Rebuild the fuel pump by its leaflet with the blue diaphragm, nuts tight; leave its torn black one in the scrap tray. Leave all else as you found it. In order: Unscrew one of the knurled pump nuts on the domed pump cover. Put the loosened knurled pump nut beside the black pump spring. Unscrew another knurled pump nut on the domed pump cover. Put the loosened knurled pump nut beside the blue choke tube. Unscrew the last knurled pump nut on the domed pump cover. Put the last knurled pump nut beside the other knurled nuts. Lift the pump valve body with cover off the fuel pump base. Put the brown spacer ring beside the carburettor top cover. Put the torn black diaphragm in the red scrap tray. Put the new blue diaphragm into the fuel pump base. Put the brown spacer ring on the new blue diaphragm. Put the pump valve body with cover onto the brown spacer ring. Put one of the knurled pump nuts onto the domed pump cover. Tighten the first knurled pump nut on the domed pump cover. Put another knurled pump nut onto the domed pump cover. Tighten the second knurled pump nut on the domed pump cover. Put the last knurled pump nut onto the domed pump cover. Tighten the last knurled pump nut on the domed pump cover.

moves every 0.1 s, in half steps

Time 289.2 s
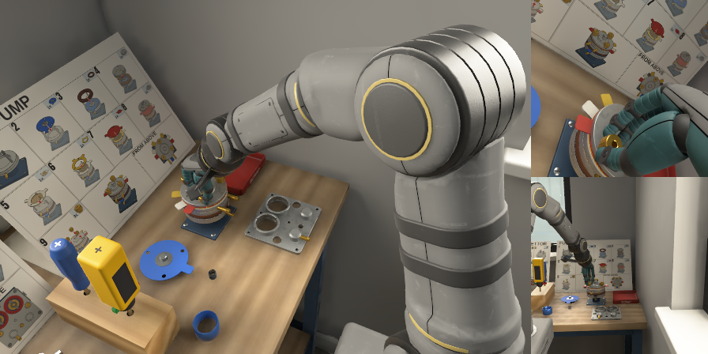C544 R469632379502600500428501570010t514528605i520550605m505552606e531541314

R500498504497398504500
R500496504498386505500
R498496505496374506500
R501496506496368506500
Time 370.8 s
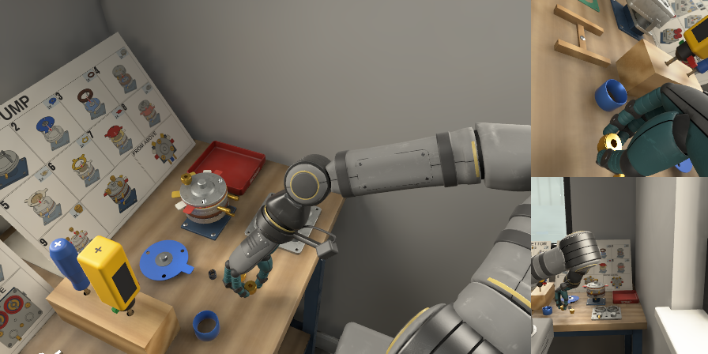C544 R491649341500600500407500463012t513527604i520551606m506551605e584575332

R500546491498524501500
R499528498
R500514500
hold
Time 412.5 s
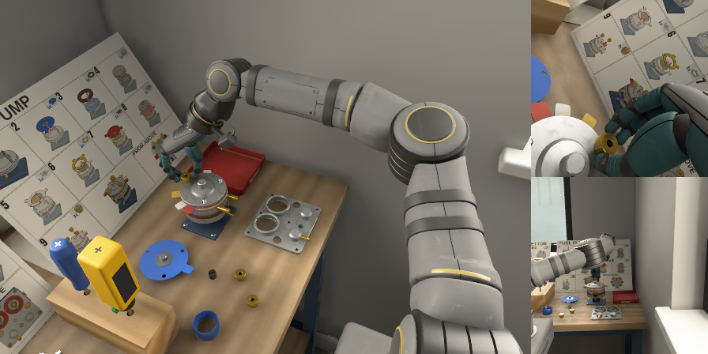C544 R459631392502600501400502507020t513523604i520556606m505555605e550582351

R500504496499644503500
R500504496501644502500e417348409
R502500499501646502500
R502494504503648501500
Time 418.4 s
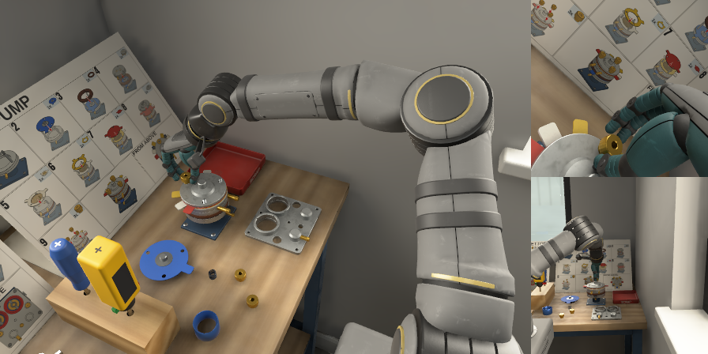C544 R459632391502600499417502556022t513522604i520557606m505556605e547564343

R502496504503648501500
R501492506504650500500
R499490507506652499500e391498472
R498490505506652499500e394532495
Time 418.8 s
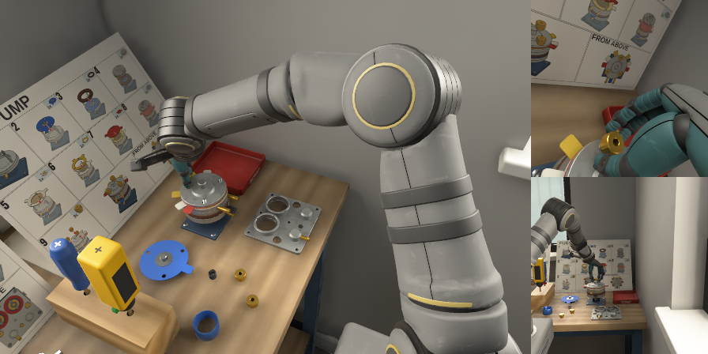C544 R459632392500600498484502599021t513522604i520557606m505556605e529554333

R499494503505652497500e393560509
R500498500503650496500
R500500496502644495500t500501500
R499502494500608496500
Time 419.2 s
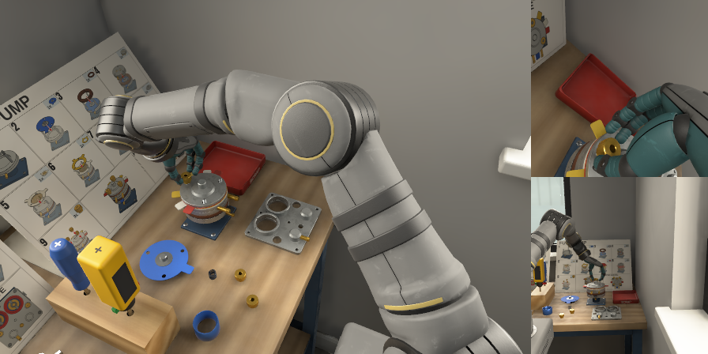C544 R459631393499600500563501578023t513521604i520557606m505556605e512564334

R499502494500564496500
hold
hold
hold
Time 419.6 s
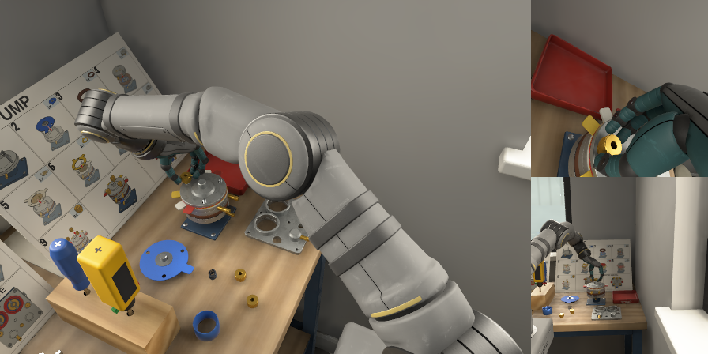C544 R459632392500600500582500558021t513523604i520557606m505556605e505572335

hold
Rt500504500i500493499m500495500
hold
Rt500504500i500494500m500495500
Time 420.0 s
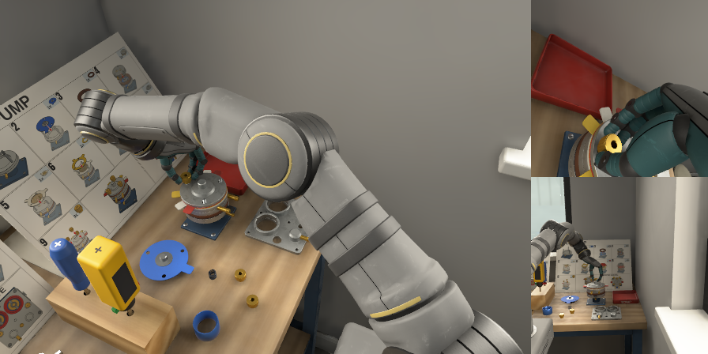C544 R459632392500600500582500558015t513525604i520552605m505552605e505572335

Rt500499500m500495500
Rt500503499i500499499m500499499
Rt500509497i499496498m500497498
Rt501516495i499494497m500495497
Rt501516495i499493498m500493497
R500498500500482500500
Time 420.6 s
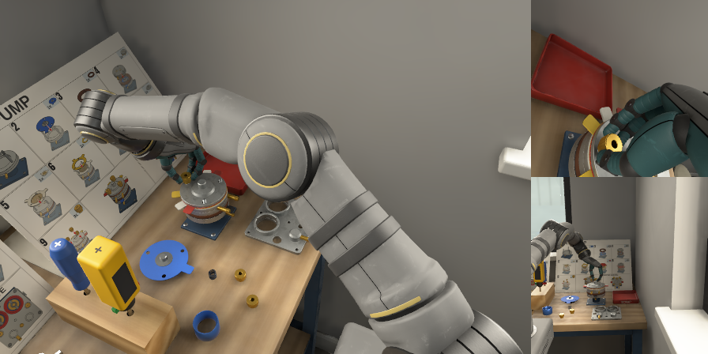C544 R459632392500600500582500558012t513527604i520550605m506551605e505572335

R501498502501446502500e547450500
R501498502499410503500
R501498502499388503500
R500498500500378500500
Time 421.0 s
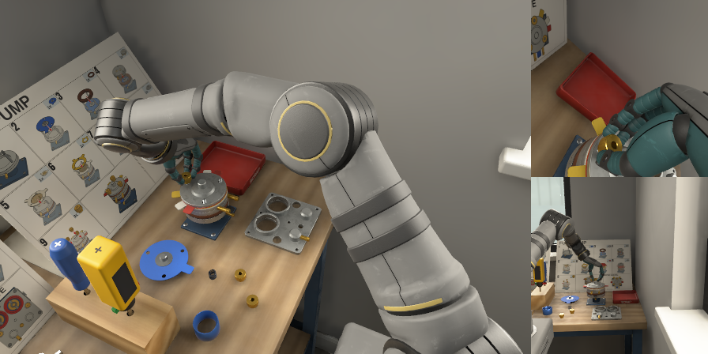C544 R459632392500600500547500588011t513526604i520550605m506551605e514562334

R500498500500376500500e591436486
R500498500500374500500
R500498500499374503500
R500498500499374503500e593490513
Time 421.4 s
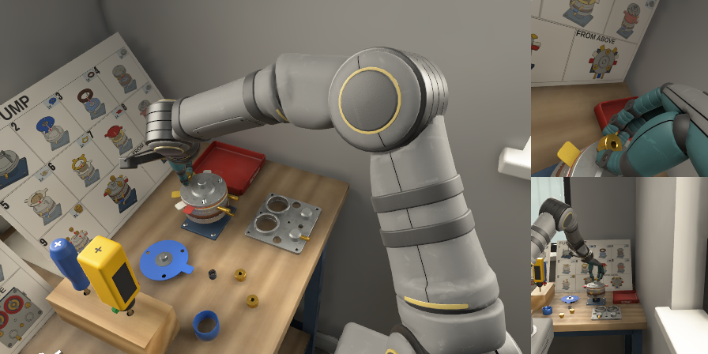C544 R459632392501600499479501598011t513526604i520550605m506551605e527553332

R500498500499376503500
R500498500501376502500
R500498500501376502500e608592577
R498496501500374504500
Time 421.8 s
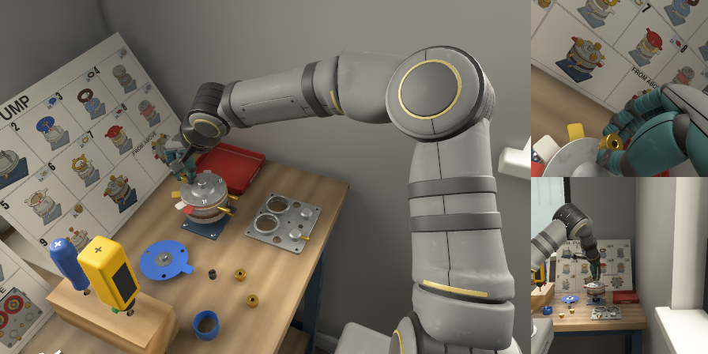C544 R459632392502600500422502562011t513527604i521550605m506551605e543558339

R499496503500374504500t502514495i498492497
R499496503498374505500
R501496502498374505500
R500498500497374504500
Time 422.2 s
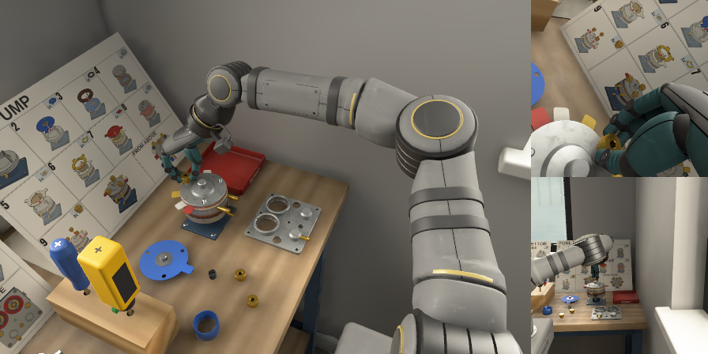C544 R459632392501600500400501498012t514526604i520550605m506550605e550581350

R500498500499374503500
R500500500499392503500
R499500498499428503500
hold
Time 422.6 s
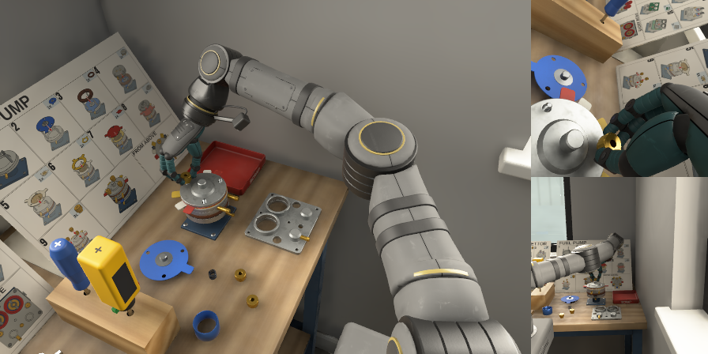C544 R459632392500600501416500446011t515527604i520551605m506550605e535590353

hold
hold
hold
R500498500t498514495
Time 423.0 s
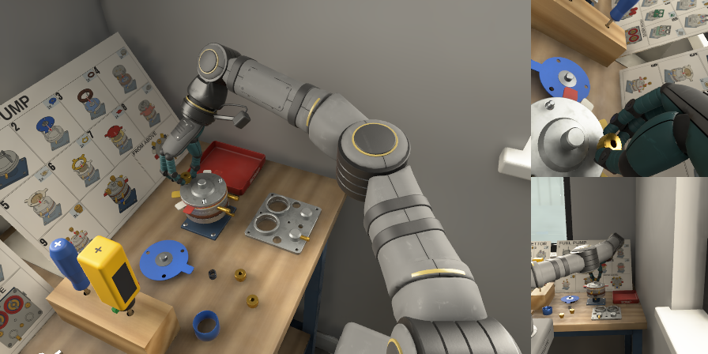C544 R459632392500600500417500444011t515527604i520551605m506550605e533591353

hold
R500498500500502500500t499508498i499495499m500497499
R500498500500506500500t501501500i500499500m500499500
R500498500500516500500t501499500i500501500m500501500
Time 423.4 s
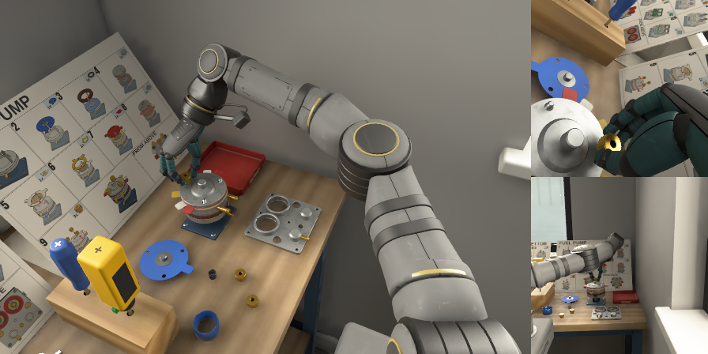C544 R459632392500600500416500445013t515525604i520551606m506551605e533591353

R500498500500532500500t501499500i500502500m500501500e545500505
R500498500500558500500t500498500i500502500m500502500
R500498500500594500500i500502500m500502500
R500498500500622500500
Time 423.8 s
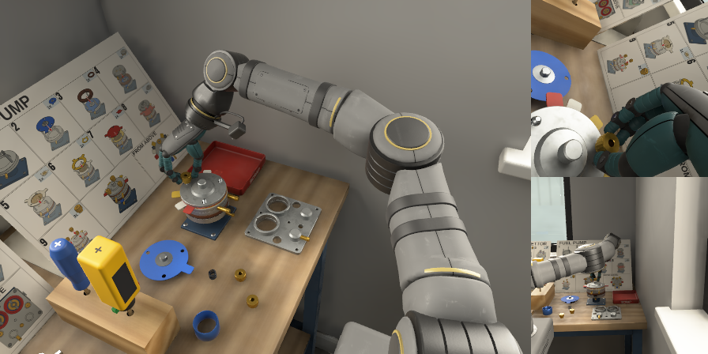C544 R459631392501600501402501478018t515523604i520554606m506553605e543589353

R501498497498640501500
R500500496498646501500i500502500m500502500
R500504496498646501500t499500500e460336417
R501504497500644500500
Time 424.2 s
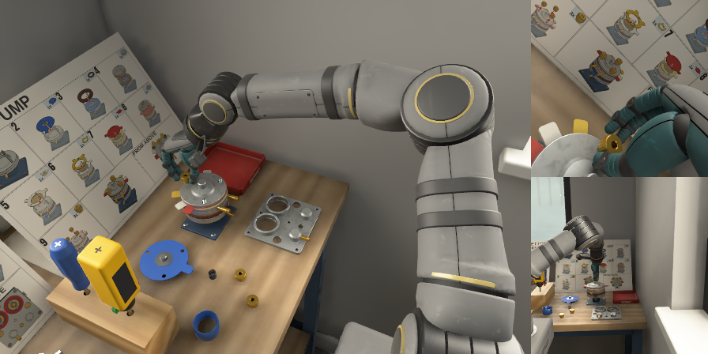C544 R459632391502600499416502555020t514523604i520556606m506555605e549567345

R502500499501646502500t499500500e387386408
R502492504504648500500
R500490504505650502500t499499500
R498490505506650499500e391514481
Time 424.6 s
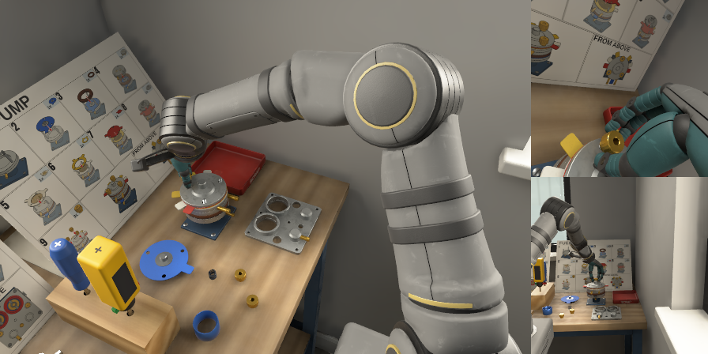C544 R459632392500600498482502598020t513523604i520556606m506556605e531553333

R497492504505652497500e393546504
R498496501505652496500e392572516
R499500498502652495500
R500502496502632495500
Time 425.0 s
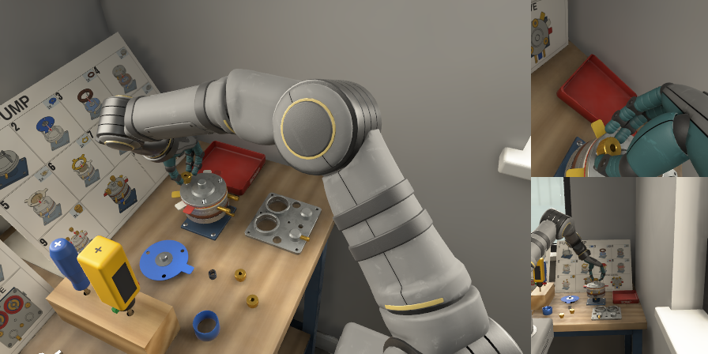C544 R459631393499600500561501579022t512522604i520556606m506556605e514562334

R499502494500590496500
hold
hold
hold
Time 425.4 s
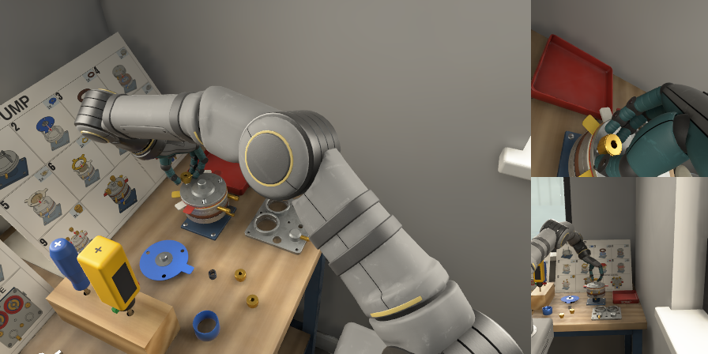C544 R459631392500600500581500558021t512522604i520556606m506556605e505571335

hold
Rt500502500i500497500m500498500
Rt500505500i500494500m500495500
Ri500494500m500495500
Rt500504500i500494500m500494500
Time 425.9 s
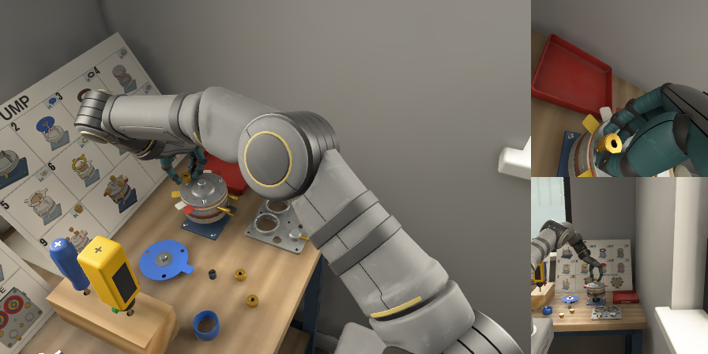C544 R459632392500600500581500558015t512525604i521552606m506553606e505571335

Rt500502499i499497499m500498499
Rt501508498i498495498m499496498
Rt502514495i498493497m499494496
Rt502516495i498492497m499493497
R500498500500498500500t502516495i499491497m500493497
R500498500500478500500t501515495
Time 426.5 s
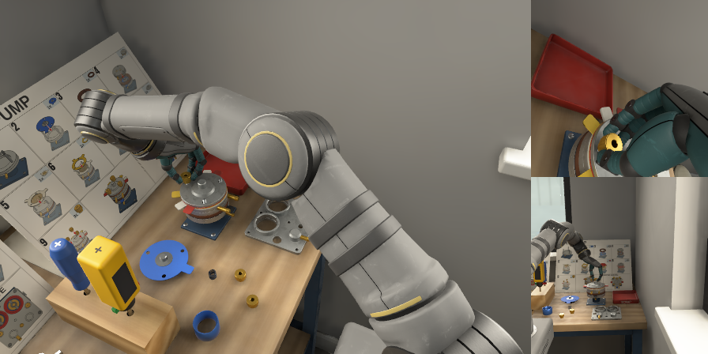C544 R459632392500600500581500559011t513527604i520551606m505551605e505571335

R501498502500450500500
R501498502501424502500
R500498500501412502500e569432491
R502498499501408502500
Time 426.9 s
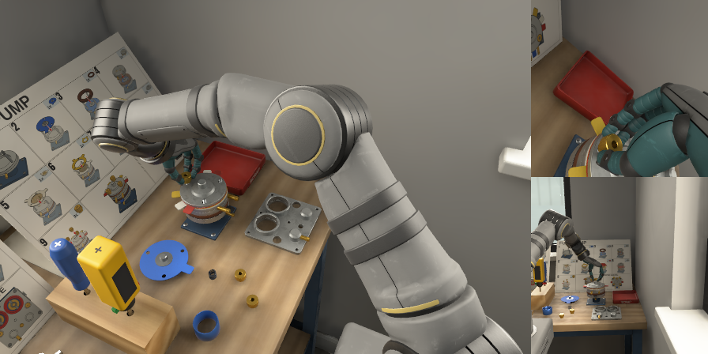C544 R459632392500600500552500585011t512527604i521550605m506551605e512563333

R500498500498408501500
R500498500498408501500
R500498500500406500500
R500498500500406500500e567472497
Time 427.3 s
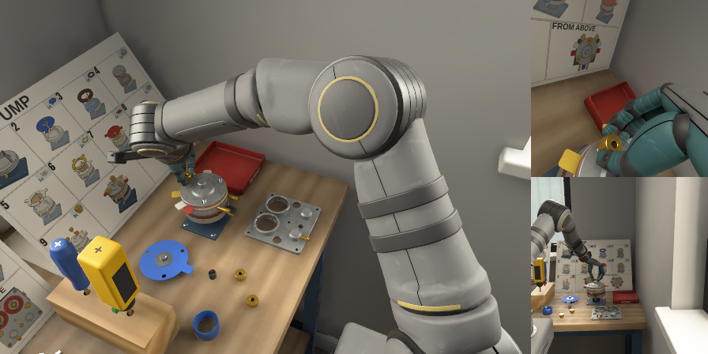C544 R459632392500600500503500600011t512527604i521550605m506551605e523555331

R500498500501406502500
R500498500498408501500
R501498502499408503500
R501498502499408503500e576526539
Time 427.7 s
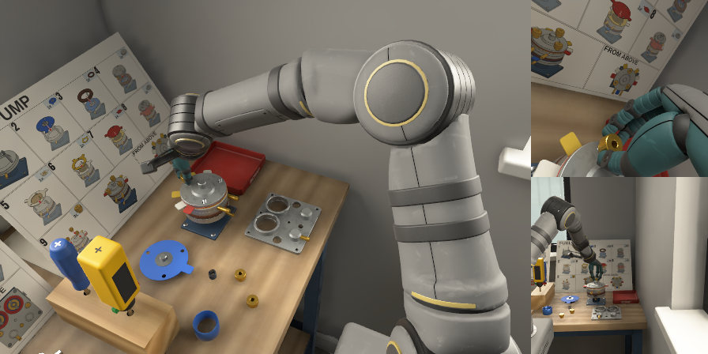C544 R459632392501600500452501588011t512527604i521550605m506551605e533553333

R500498500499408503500
R501498502499408503500
R499496503501408502500
R499496503501408502500e567612566
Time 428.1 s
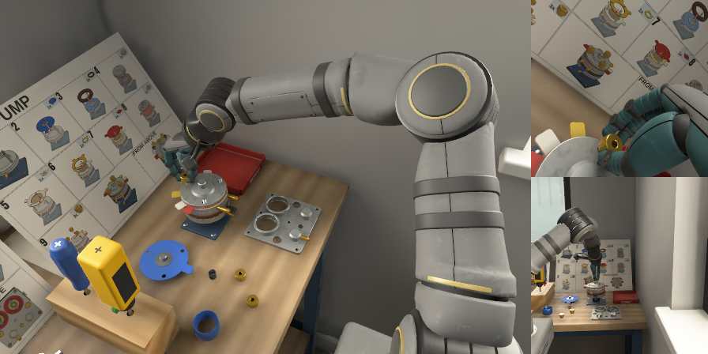C544 R459632392501600500415501553011t512527604i521550605m506551605e546562341

R501496502501406502500
R501498502499406503500
R501500502499406503500
R500502500501406502500
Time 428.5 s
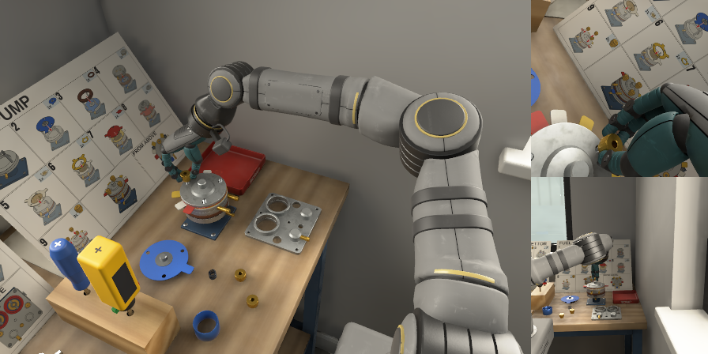C544 R459631392500600500400500505011t512527604i521550605m506551605e551580350

R499502498501406502500
R499502498500406500500t504515495
R500502500500408500500
R499500498500430500500
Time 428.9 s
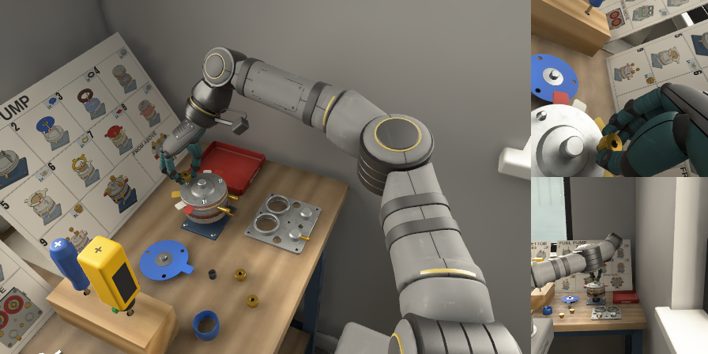C544 R459631392500600500411500455011t513527604i521550605m506551605e540589353

R499496498500458500500
R499490498500486500500
R500486500500502500500
R500482500502518499500
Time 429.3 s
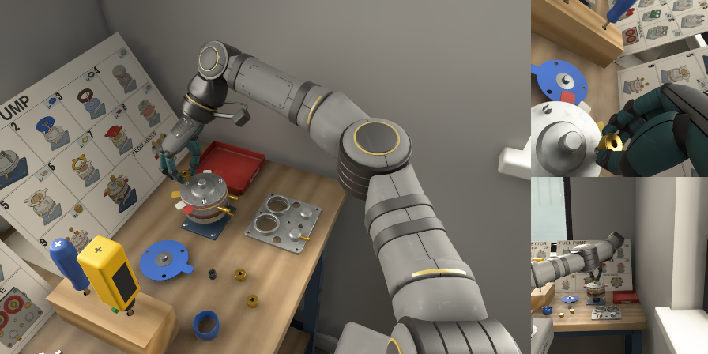C544 R459630392500600500416499446011t513527604i521550605m506551605e533590353

R500478500500528500500e537488502
R500482500500528500500
hold
hold
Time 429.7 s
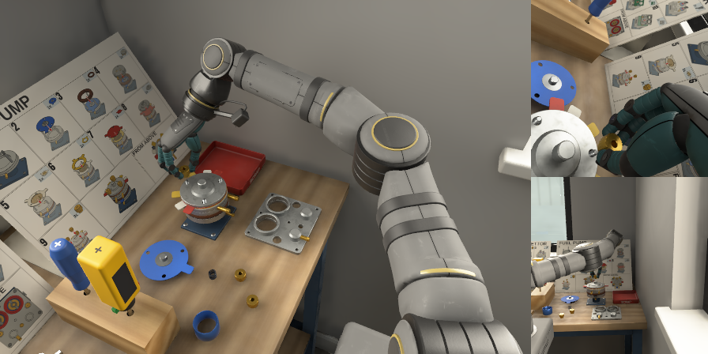C544 R459628392500600500410500457011t513527604i521550605m506551605e538589353

hold
hold
R527492474500502500500
R556488446500504500500
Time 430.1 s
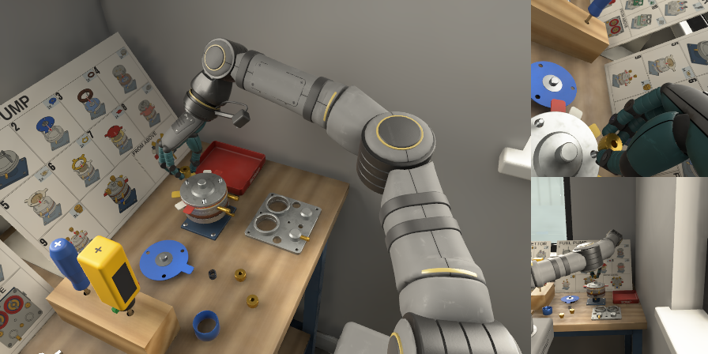C544 R461627390500600500409500458011t513527604i521550605m506551605e540588353

R583488423500506500500
R595494411500508500500e644476467
R597502405500508500500t501515495e640484455
R598510403497508499500
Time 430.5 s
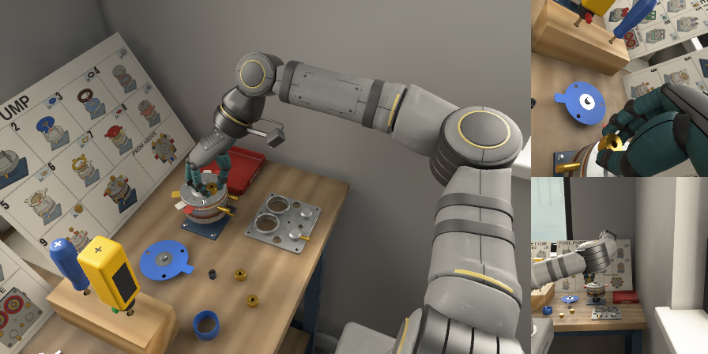C544 R475627376500600501407500462011t513527604i521550605m506551605e562584349

R597522405497506499500
R594536409497506499500
R587554417497506499500
R578570423498508501500
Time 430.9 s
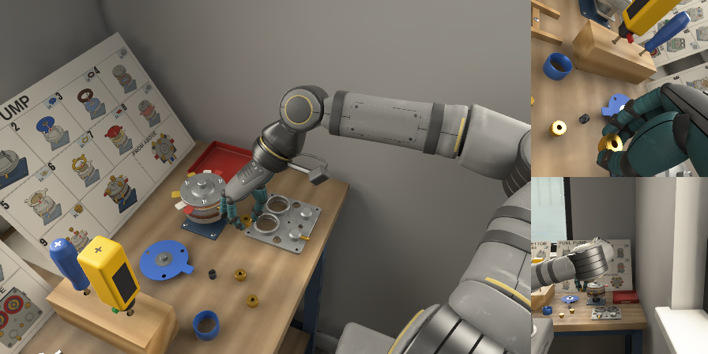C544 R490633362500600501406500466011t512527604i521550605m506551605e581583338

R566582433498508501500e570526442
R554588446500508500500
R537584462499508498500
R524576475499508498500
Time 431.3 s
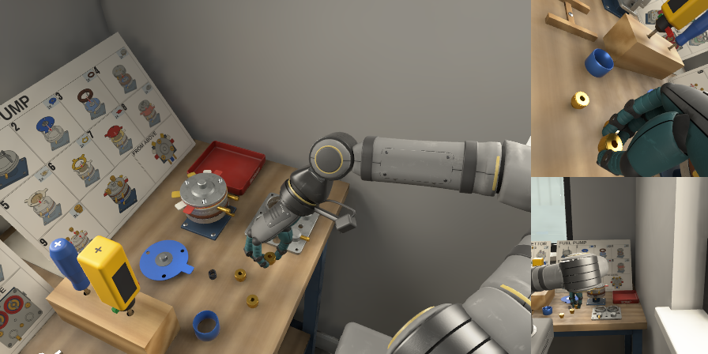C544 R499647354500600500404500470011t512527604i521550605m506551605e591586329

R511562486
R505548493500506500500
R501530497500504500500
hold
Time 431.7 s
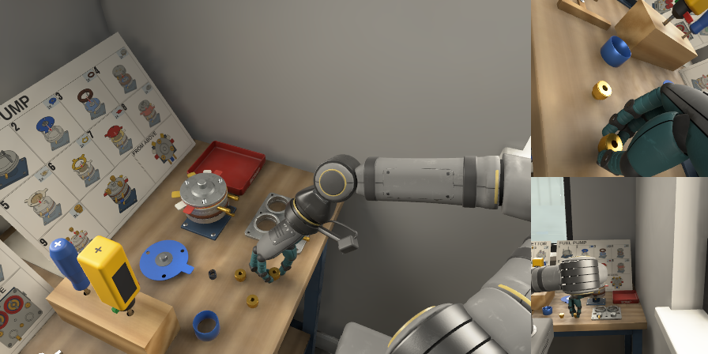C544 R500655352500600500404500473011t512527604i521550605m506551605e592588328

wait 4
R498500501
R496500502
hold
hold
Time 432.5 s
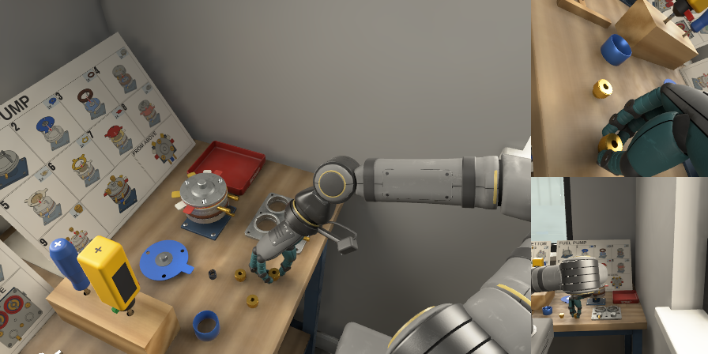C544 R500655352500600500404500474011t512527604i521550605m506551605e592588329

hold
Rt503516495i497491497
hold
hold
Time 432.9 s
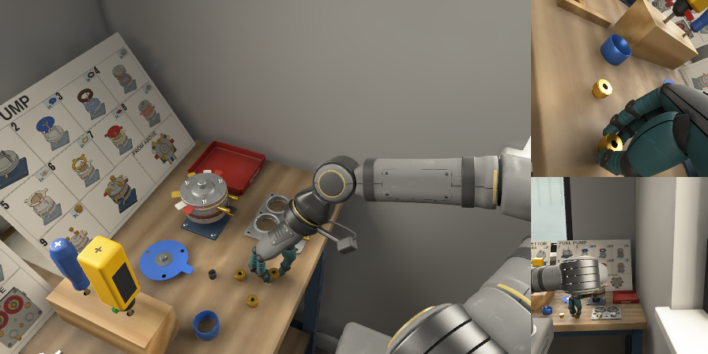C544 R500655352500600500404500474011t513527604i520550606m506551605e592588329

Rt501508498i499495499m500497499
Rt499500500i501500500m500499500
Rt500499500i501501500m500501500
Rt500499500m500502500
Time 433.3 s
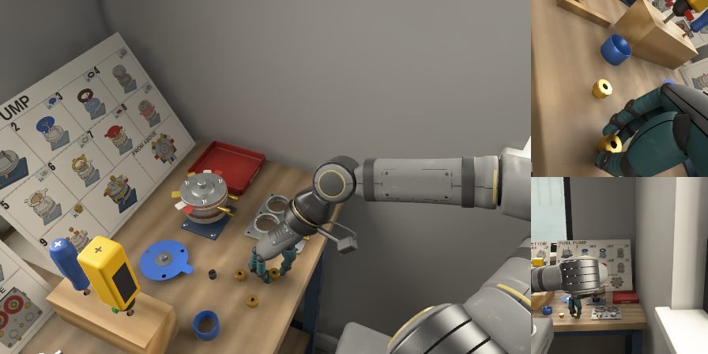C544 R500655352500600500404500474015t512525605i521552606m506552605e592588329

Rt500499499i500502499m500502499
Rt500498500i500503500m500503500
Rt500498500i500503500
Rm500502500
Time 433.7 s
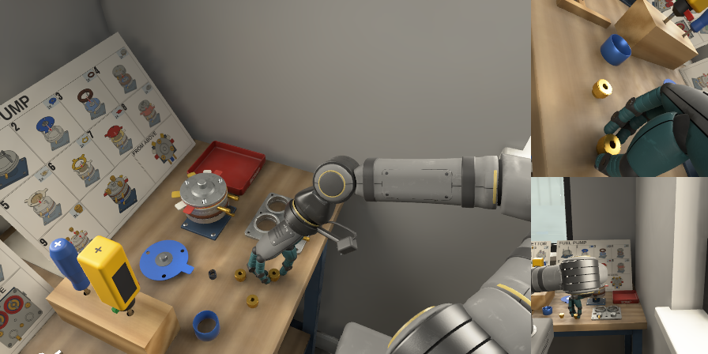C544 R500655352500600500404500474019t512523604i521555606m506555605e592588329

R497490499i500502500
R499472498
R498450496i499501500
R500432496e507482483
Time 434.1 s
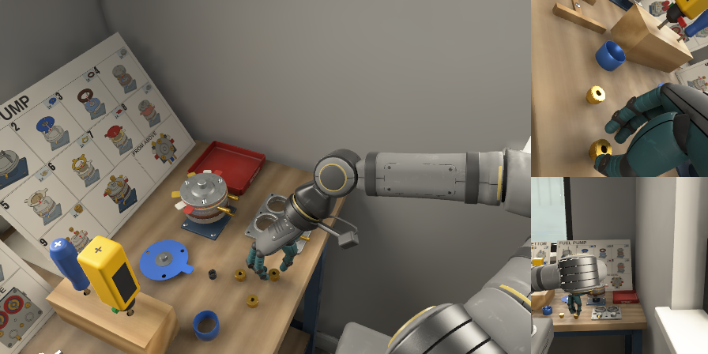C544 R500650352500600500404500474021t512522604i520556606m506556605e592587328

R498420492e508478480
R499412489e508476479
R498422487e504482485
R498450492e502488490
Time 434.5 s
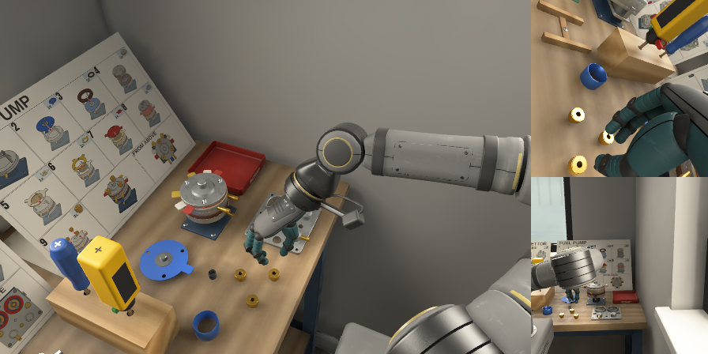C544 R500637350500600500404500474021t512522604i520556606m506556605e593583325

Re501496497
hold
R498498501
hold
hold
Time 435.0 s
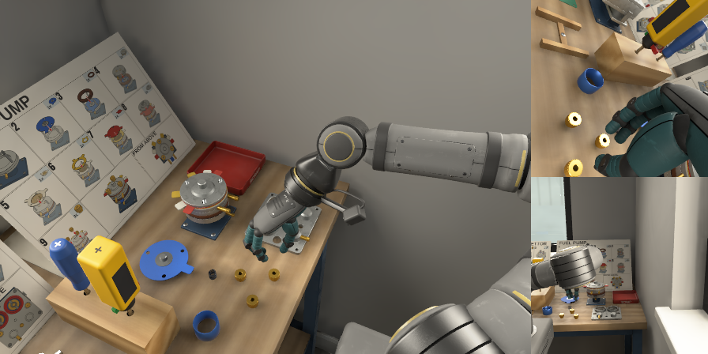C544 R500635350500600500404500474021t512522604i520556606m506556605e594582324

Re489456490
Re474416479
R498500501e457386470
Re446384466
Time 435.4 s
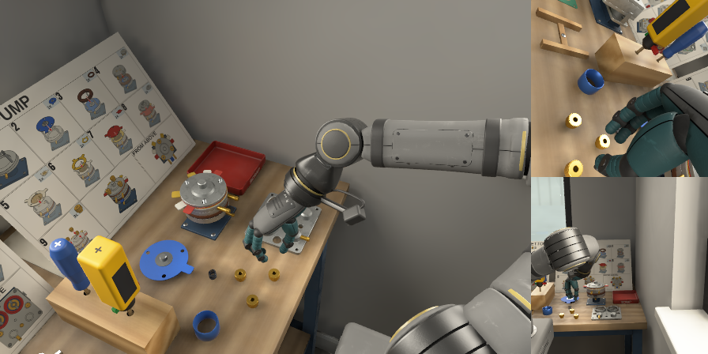C544 R500635350500600500404500473021t512522604i520556606m506556605e591572322

Re439392465
Re433400466
Re426410466
Re423418468
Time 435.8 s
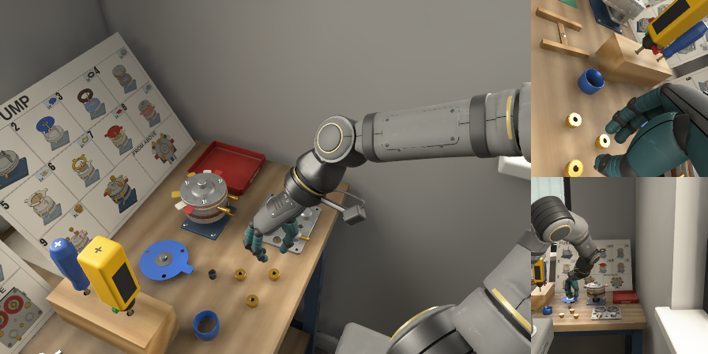C544 R500635350500600500404500473021t512522604i520556606m506556605e580555316

Re418428468
Re412436469
Re407442467
Re402450467
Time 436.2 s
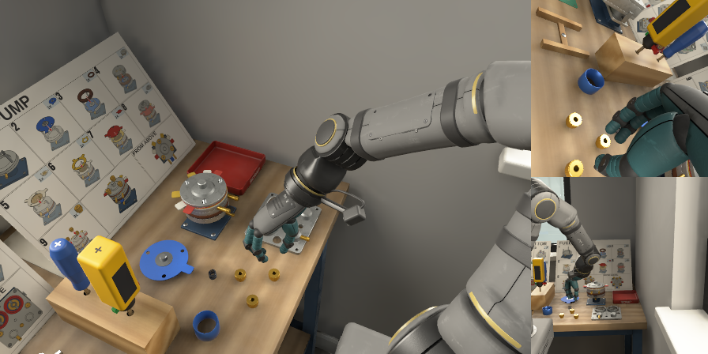C544 R500635350500600500404500473021t512522604i520556606m506556605e566544311

Re403458469
Re414470472
hold
hold
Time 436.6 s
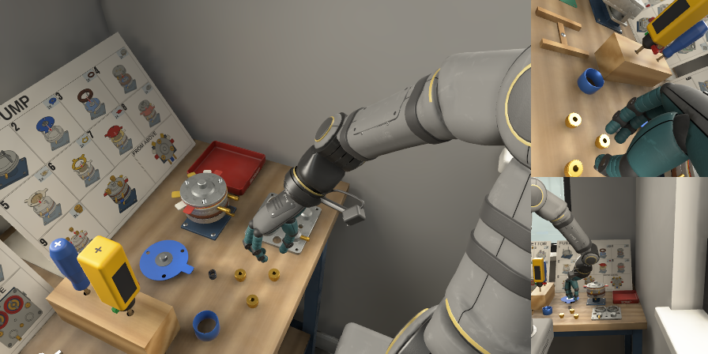C544 R500635350500600500404500473021t512522604i520556606m506556605e552539307

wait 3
Ri500501500
Rt500493502i501510501m500505501
Rt500474500i500529497m500521500
Rt500458493i499539492m499539495
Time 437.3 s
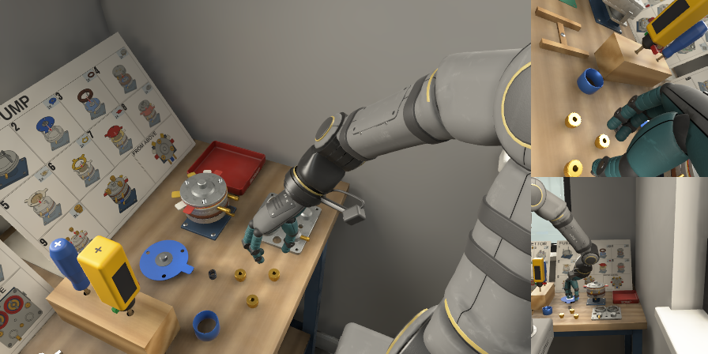C544 R500635350500600500404500473039t512514606i520568606m506563606e552538307

Rt500457485i497540485m498543488
Rt499470485i498528486m498534486
Rt501485489
hold
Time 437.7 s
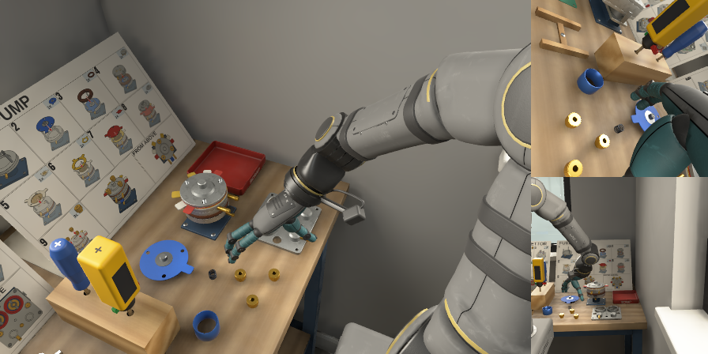C544 R500635350500600500404500473081t512471592i518608591m504608593e552538307

Rt501498497
Rt493503503i503504498m500493508
Rt488513509i504510492m500493509
Ri504509492m500492509
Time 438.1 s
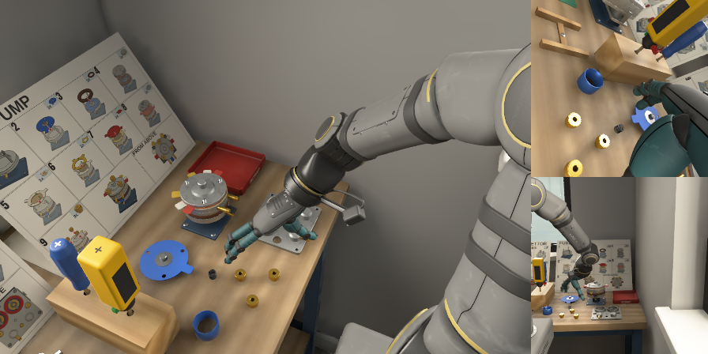C544 R500635350500600500404500473081t507474594i520615587m504605598e552538307

Rt494510505i502506494m500493506
hold
hold
hold
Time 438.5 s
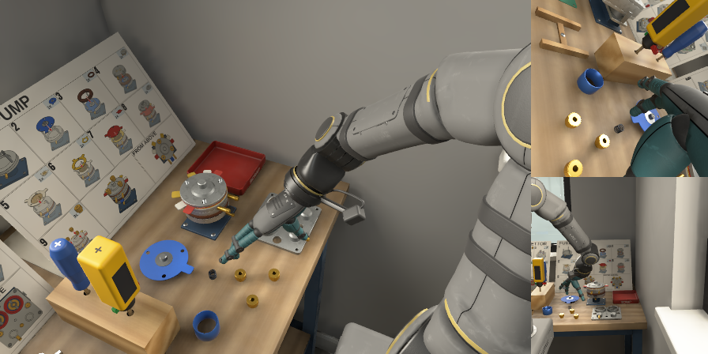C544 R500635350500600500404500473081t501484599i522621581m504598604e552538307

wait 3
R497498517496522500500
R496496533493544499500
R494494547488562499500
R494494552488568499500
